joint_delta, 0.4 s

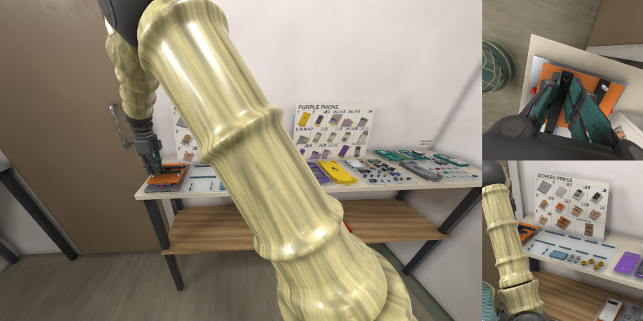R joints 146 -12 2 85 10 -60 125, 820 -82 70, 1 0 -100, 85 -52 1, 18. Torso joints 408. Base. Head -35 28. Camera 125 -52 432, 72 -50 -48, -57 -82 0

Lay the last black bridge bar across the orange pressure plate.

R497499500501500503500492 B500500500
